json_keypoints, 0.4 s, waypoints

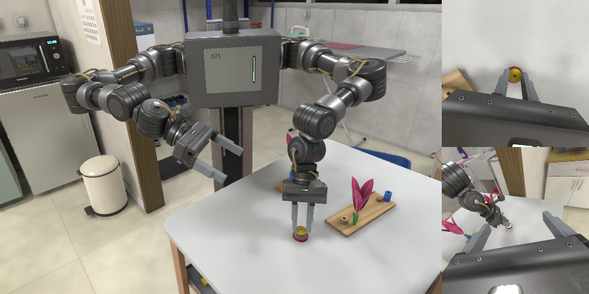R 660 -56 1037, 36 83 -42, 92 -40 0, 110. L 657 131 820, 37 -9 -93, -22 -98 0, 25. Base. Camera 1233 -89 1396, -88 2 -48, 5 100 -4
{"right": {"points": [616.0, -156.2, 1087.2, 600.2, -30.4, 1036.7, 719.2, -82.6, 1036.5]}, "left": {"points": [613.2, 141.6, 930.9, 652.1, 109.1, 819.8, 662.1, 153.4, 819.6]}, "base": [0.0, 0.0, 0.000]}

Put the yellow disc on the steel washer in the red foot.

{"right": {"points": [616.6, -156.3, 1088.0, 600.8, -30.5, 1037.5, 719.8, -82.8, 1037.3]}, "left": {"points": [613.3, 141.4, 923.0, 654.9, 121.5, 811.7, 659.3, 141.1, 811.7]}}
